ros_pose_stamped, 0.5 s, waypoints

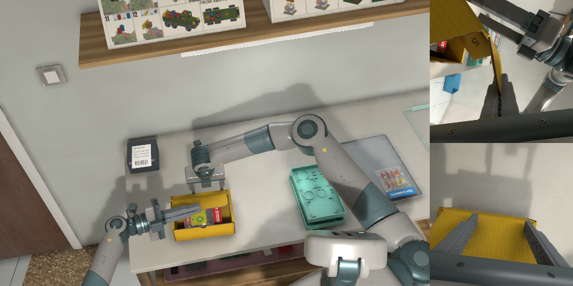R 707 60 120, 24 -8 -97, -31 -95 0, 90. L 588 141 209, -7 -99 -10, 35 -12 93, 2. Base. Camera -237 334 1473, 63 -21 -75, -40 -91 -7
right_pose: {position: {x: 0.7070, y: 0.0599, z: 0.1201}, orientation: {x: 0.980, y: -0.153, z: 0.128, w: 0.019}}
right_gripper: {position: 0.0900}
left_pose: {position: {x: 0.5881, y: 0.1408, z: 0.2088}, orientation: {x: 0.733, y: 0.108, z: -0.145, w: 0.656}}
left_gripper: {position: 0.0023}
base: {forward: 0.0000, left: 0.0000, turn_left: 0.000}

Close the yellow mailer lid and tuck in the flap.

right_pose: {position: {x: 0.7090, y: 0.0597, z: 0.1205}, orientation: {x: 0.980, y: -0.153, z: 0.128, w: 0.020}}
left_pose: {position: {x: 0.6022, y: 0.1362, z: 0.1736}, orientation: {x: 0.656, y: -0.147, z: 0.113, w: 0.732}}
left_gripper: {position: 0.0000}
base: {forward: 0.0000, left: -0.0001, turn_left: 0.000}
